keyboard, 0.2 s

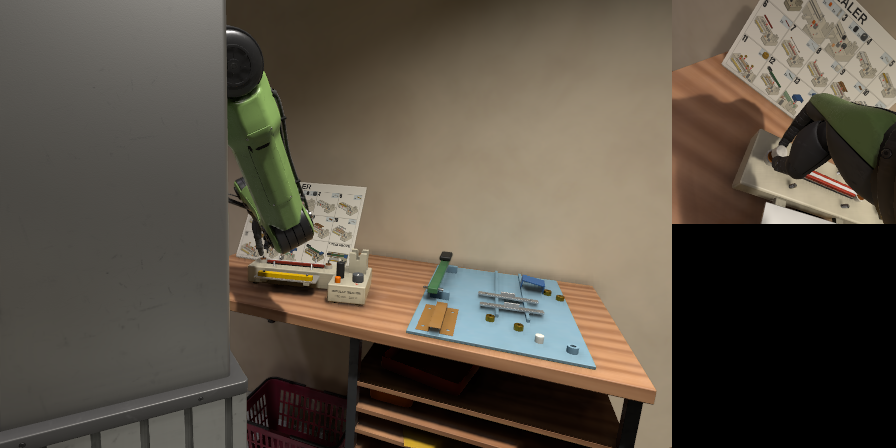R -199 322 1181, 0 100 0, 30 0 95, 6, tips 15 31 124, 16 60 125, 6 45 64, -10 42 57. Base. Camera 1235, 1 20 98, 100 -4 0

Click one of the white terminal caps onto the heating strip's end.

> f5 q1 x6
